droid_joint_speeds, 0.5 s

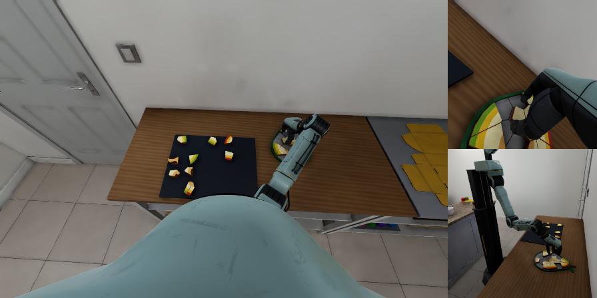R joints 33 31 80 23 -81 -38, 679 -280 903, 0 -1 -100, 99 13 0, 28, tips 19 23 148, 19 89 150, 8 52 85, -13 48 76. Torso joints 665. Base. Camera 101 4 1632, 55 4 -83, 7 -100 0

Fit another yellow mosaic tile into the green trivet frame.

[-0.17, -0.28, 0.51, 0.13, -0.33, -0.14, 0.76, 0.000, 0.000, 0.000, 0.000, 0.000, 0.000, 0.000, -0.002, 0.003, 0.000, -0.001, 0.002, 0.000, 0.000, 0.000, 0.000]
